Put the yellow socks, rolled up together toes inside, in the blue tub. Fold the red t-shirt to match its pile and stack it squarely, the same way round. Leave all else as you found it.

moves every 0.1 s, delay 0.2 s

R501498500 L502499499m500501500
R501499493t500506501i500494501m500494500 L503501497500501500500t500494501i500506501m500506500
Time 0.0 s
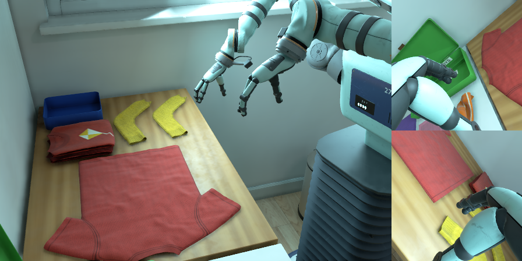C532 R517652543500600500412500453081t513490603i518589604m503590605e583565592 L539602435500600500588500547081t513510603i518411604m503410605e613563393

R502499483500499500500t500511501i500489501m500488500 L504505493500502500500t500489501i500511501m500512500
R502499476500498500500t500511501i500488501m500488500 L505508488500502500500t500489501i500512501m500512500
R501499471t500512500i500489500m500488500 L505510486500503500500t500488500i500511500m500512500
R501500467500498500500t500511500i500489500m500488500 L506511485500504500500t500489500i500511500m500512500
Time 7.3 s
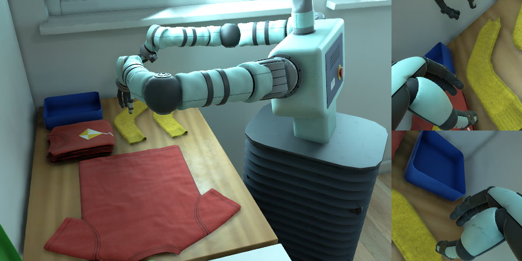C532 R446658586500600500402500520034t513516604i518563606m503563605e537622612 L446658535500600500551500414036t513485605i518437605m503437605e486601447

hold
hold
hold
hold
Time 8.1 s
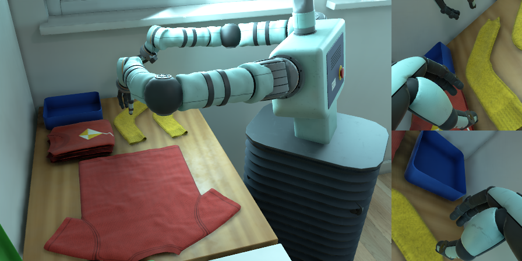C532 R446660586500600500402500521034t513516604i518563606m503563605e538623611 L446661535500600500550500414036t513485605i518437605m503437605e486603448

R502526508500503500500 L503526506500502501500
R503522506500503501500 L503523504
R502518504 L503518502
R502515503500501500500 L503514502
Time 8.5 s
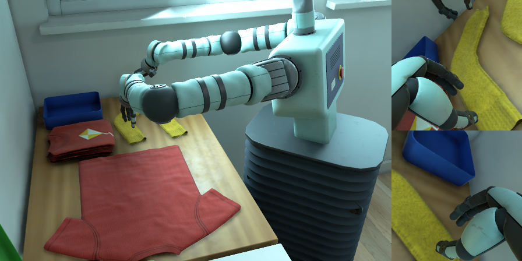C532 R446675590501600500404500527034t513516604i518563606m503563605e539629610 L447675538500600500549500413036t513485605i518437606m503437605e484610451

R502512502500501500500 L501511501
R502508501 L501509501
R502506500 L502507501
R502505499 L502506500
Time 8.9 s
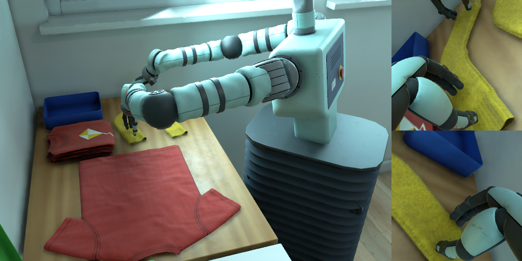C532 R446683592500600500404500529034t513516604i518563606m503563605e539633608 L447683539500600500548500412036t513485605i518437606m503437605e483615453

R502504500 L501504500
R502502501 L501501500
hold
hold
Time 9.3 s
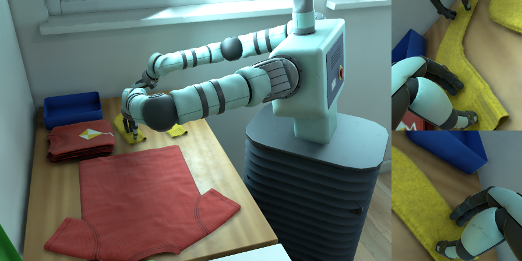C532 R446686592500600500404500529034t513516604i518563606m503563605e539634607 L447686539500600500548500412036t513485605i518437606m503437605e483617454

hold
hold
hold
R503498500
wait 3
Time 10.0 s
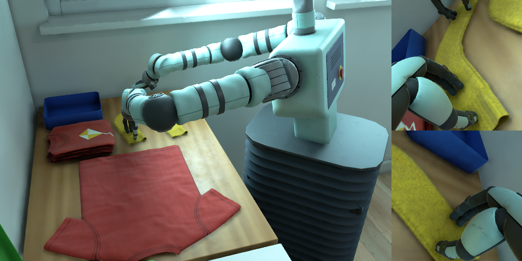C532 R446686592500600500404500529034t513516604i518563606m503563605e540634608 L447686539500600500548500412036t513485605i518437606m503437605e483617454

R502499500500500501500 L501500500501500500500
R502500500 L502501500501500501500
R503500500500500502500 L502500500501500501500
R503500500 L502500500502500501500
R502499501501500501500
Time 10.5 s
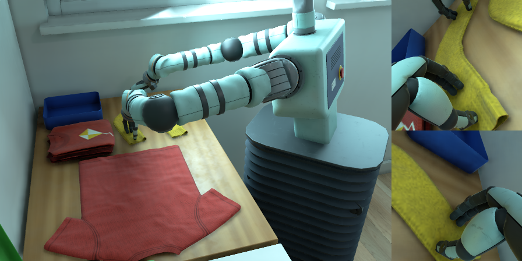C532 R446687592499600500404499529034t513516604i518563606m503563605e540635608 L447687539499600501548501412036t513485605i518437605m503437605e483617453

hold
Rt499500500
hold
R502499500t499503500i500497500m500497500 Lt500496500i500503500m500502500
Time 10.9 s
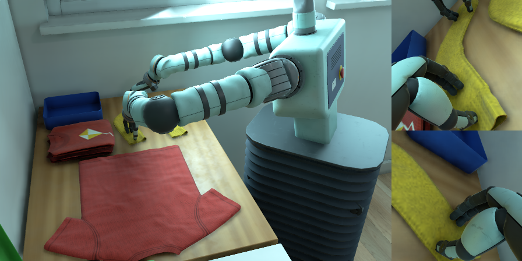C532 R446687592497600501404497529034t513516604i518563606m503563605e540635608 L447687539499600503548503412036t512485605i518437606m503437605e484618453

Rt499505500i500494500m500495500 Lt500494500i500506500m500505500
Rt500505500m500495500
Rt500504500i500494500m500495500 Lt501494500i500506500m500505500
Rt500504500i500494500m500495500 Lt501495500i500506500m500505500
Rt500504500i500494500m500494500 Lt500495500i500506500
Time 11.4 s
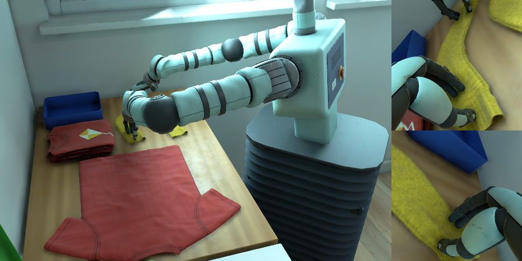C532 R446687592497600501404497529025t513520604i518557606m503558605e540635608 L447687539499600502548503412026t512480605i518442606m504441605e484618453

Rt500504500i500494500m500494500 Lt500495500i500506500m500505500
Rt500505500i500494500m500494500 Lt500495500i500507500m500505500
Rt500505500i500494500m500494500 Lt500495499i500507499m500505500
Rt500505500i500493500m500494500 Lt500495500i500507499m500505500
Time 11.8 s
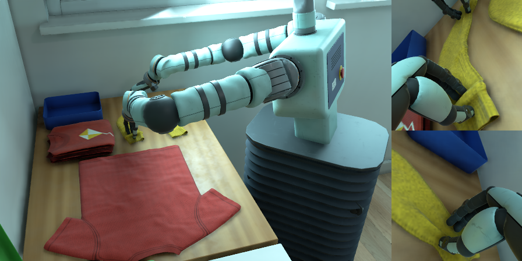C532 R446687592497600501404497529016t513523605i518551606m504552606e540635608 L447687539499600503548503412016t512476605i518448606m504446605e484618453

Rt500505500i500493499m500494500 Lt500495500i500507500m500505500
Rt500505500i500492499m500494500 Lm500505500
Rt500506500i500494498m500494500 Lt500494500i500506499m500505500
Rt500506500m500494500 Lt500493500i500507498m500505500
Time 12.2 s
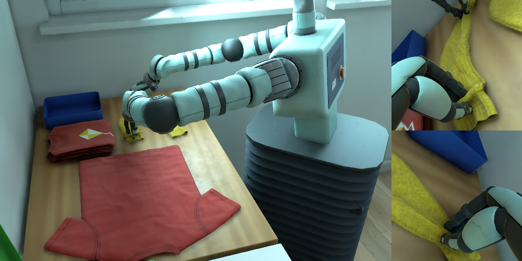C532 R446687592497600501404497529003t513528605i518543606m504545606e540635608 L447687539499600503548503412006t512472605i518455606m504452605e484618453

Rm500495499 Lt501492499m500505500
Rt501518493i498489495m501493496 Lt501497499m500506500
Rt504533484i497481490m501488493 Lm500506500
Rt506542474i495475484m502485490 Lt502480493i498512495m500505497
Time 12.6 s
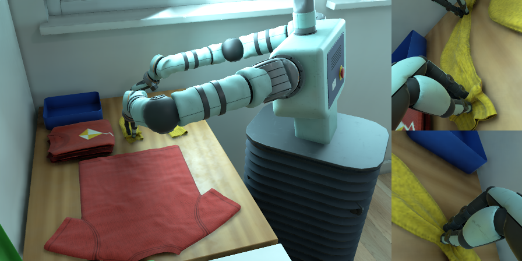C532 R446687592497600501404497529000t513529606i518540605m503540607e540635608 L447687539498600503548503413000t512470606i519458605m503457606e484618453

L501501500t504466484i496520489m501509493
Ri496480486 Lt507456474i496526483m501512491
Rt507538476 Li498527483m502511492
hold
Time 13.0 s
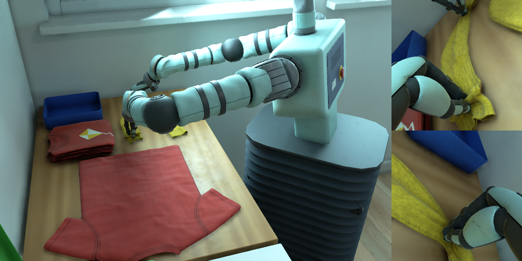C532 R446687592497600501404497529000t511534604i517533602m503540606e540635608 L447687539498600503548503412000t512468605i518459605m503460605e484618453

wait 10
R501495499 L501496502
R501491498 L501492503
R502488498 L501488502
R503486499 L502487502
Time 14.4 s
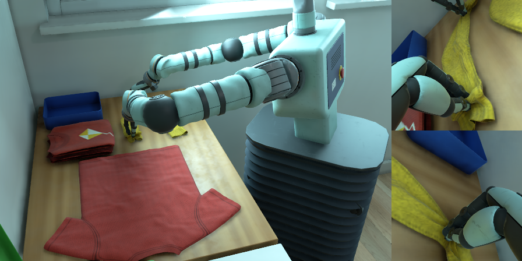C532 R446686591497600501404497529000t510534604i517533602m502541606e540635609 L447686539499600503548503413000t512468605i518459605m503459605e484618453

R503485499 L503486502
R503485499 L503485502
R504485499e499493504 L505485502
R507485501e501493508 L507485503
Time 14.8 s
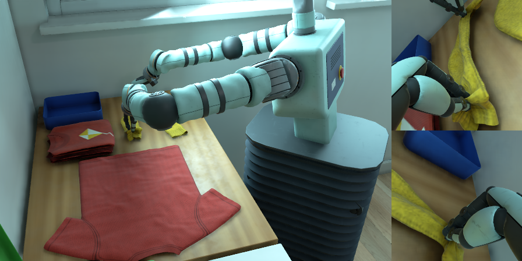C532 R446681591497600501404497529000t510534604i517534602m502541606e540633610 L447681540498600503548503412000t512468605i518459605m503459605e484615453

R512484502 L511483505
R516483503 L515482506
R518482505 L518482506
R518483505 L518483505
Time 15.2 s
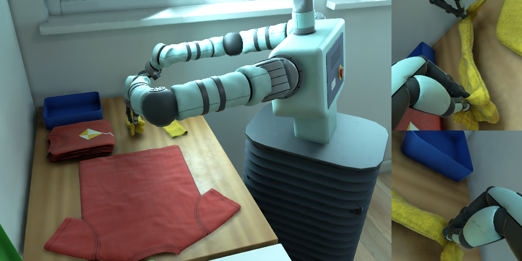C532 R449674591497600501405497529000t510534604i517534602m502541606e541631615 L450674541498600503548503413000t512468605i518459605m503459605e484612452

R512489503 L512489503
R505495501
hold
hold
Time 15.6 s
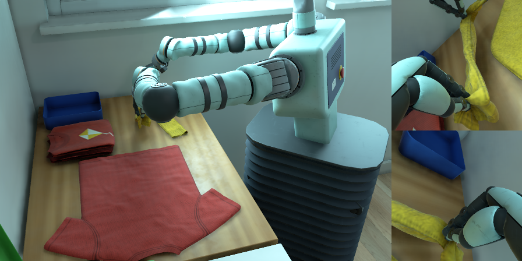C532 R455669593497600501404497529000t510534604i517534602m502541606e544631622 L456669543498600503548503413000t512468605i518459605m503459605e484609451

hold
hold
L502498501
hold
hold
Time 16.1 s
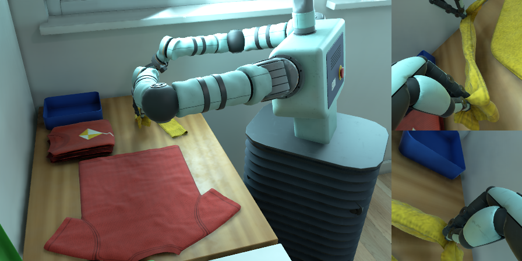C532 R455669593497600501404497529000t510534604i517534602m502541606e544631622 L456669543499600503548503413000t512468605i518459605m503459605e484609451

R505495501 L505494502
R509491503 L509490503
R511491504500501500500 L511491504
R512493504 L511493504
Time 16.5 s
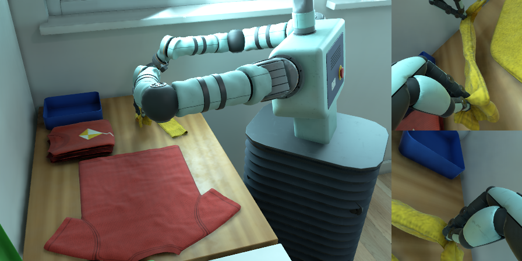C532 R456668593497600501404497529000t510534604i517534602m502541606e545631622 L457668544499600503548503412000t512468605i518459605m503459605e484609451

R512495504500501500500 L510495504
R511497505 L511497504
R512499505500501500500 L512500504
R513501505 L512502504
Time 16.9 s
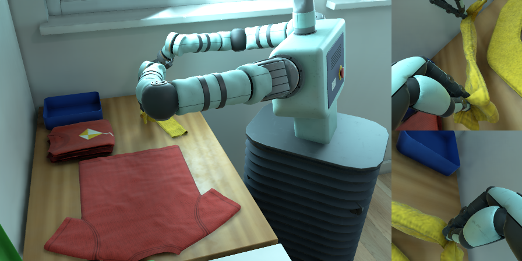C532 R460666595497600501405497531000t510535604i517534602m502541606e547631626 L461666545498600503548503413000t512468605i518459605m503459605e484608452

R514504505500502499500 L513506504e497503507
R514506505 L513508505
R514507506500501500500 L513509505
R514507506499502500500 L513508504
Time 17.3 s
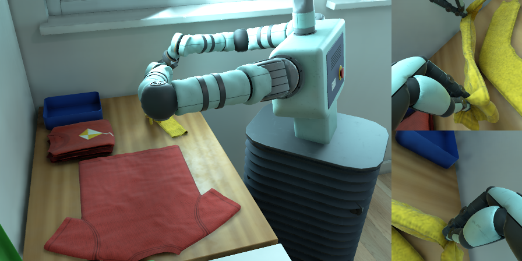C532 R466668597498600501406497533000t510535604i517534602m502541606e551634631 L467669547499600503548503413000t512468605i518459605m503459605e483609453

R515506506 L513507504
R514505506500502500500t508536477 L512506504
R514504506 L512506504
R514504505500502500500e509501508 L512505504
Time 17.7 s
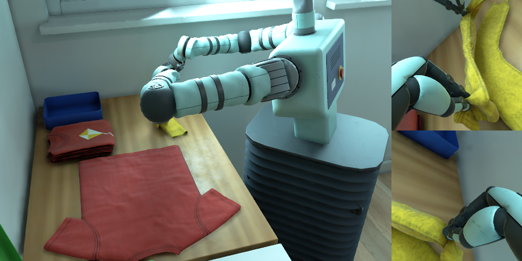C532 R472671600497600501407497536000t510536604i517534602m502541607e556637635 L471673549499600503548503413000t512468605i518459605m503459605e482612455

R514504506 L512505504
R514504506500502500500 L512505504
R514504506 L511505504
R513503505500501500500 L511504504
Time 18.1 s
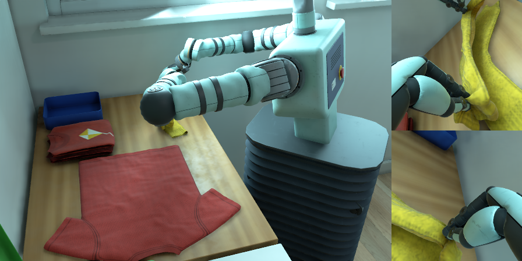C532 R477674602497600501407497537000t510536604i517534602m502541607e559637638 L476675551499600503548503413000t512468605i518459605m503459605e482615457

R509501504
R504500502500501499500 L503499500
hold
L501499500
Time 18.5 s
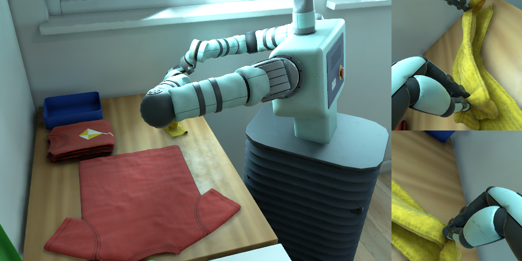C532 R481675604497600501408497539000t510536604i517534602m502541607e563639641 L479677552499600503548503412000t512468605i518459605m503459605e481617458

R501498499
hold
L501499500
L500499499
hold
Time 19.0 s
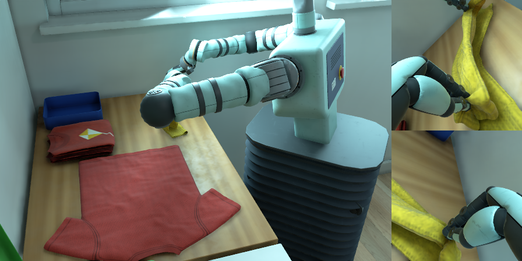C532 R481675604498600501408498540000t510536604i517534602m502541607e563639641 L479677552499600503548503413000t512468605i518459605m503459605e481617458

hold
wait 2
R502499500506500498500 L502500500493500496500
R504501501513500495500 L503501501486500493500
R504502501514500494500 L503500502485500492500
